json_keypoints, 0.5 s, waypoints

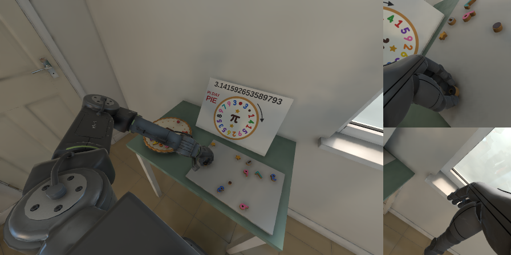R 522 -318 328, 0 0 -100, 100 0 0, 81, tips 13 -10 103, 18 89 104, 3 90 105, -11 90 102, -24 88 86. L 441 187 24, 0 1 -100, -88 47 0, 15, tips 12 -25 105, 20 -53 105, 5 -53 105, -8 -34 54, -18 -33 49. Base. Camera 121 46 587, 59 41 -69, 57 -82 0
{"right": {"points": [521.8, -318.1, 447.8, 471.3, -318.2, 327.9, 571.9, -318.2, 327.7], "thumb": [12.5, -10.4, 103.3], "index": [17.7, 89.0, 104.3], "middle": [3.3, 89.6, 105.3], "ring": [-10.5, 89.9, 102.2], "little": [-23.7, 87.8, 85.8]}, "left": {"points": [440.2, 186.0, 143.6, 425.2, 195.1, 23.6, 456.1, 178.5, 23.6], "thumb": [12.3, -25.3, 104.7], "index": [20.4, -52.7, 105.5], "middle": [5.1, -53.2, 105.0], "ring": [-8.1, -34.0, 54.0], "little": [-18.0, -32.9, 49.1]}, "base": [0.0, 0.0, 0.000]}

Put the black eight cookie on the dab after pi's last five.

{"right": {"points": [521.6, -317.9, 448.0, 471.1, -318.0, 328.0, 571.7, -318.1, 327.9]}, "left": {"points": [444.7, 244.3, 200.3, 435.7, 249.1, 80.3, 453.6, 239.8, 80.3], "thumb": [13.0, -29.9, 103.4], "index": [19.7, -49.2, 104.9], "middle": [5.1, -50.1, 104.6], "ring": [-8.1, -34.0, 51.5], "little": [-18.0, -32.9, 46.8]}, "base": [-0.1, 0.1, 0.000]}
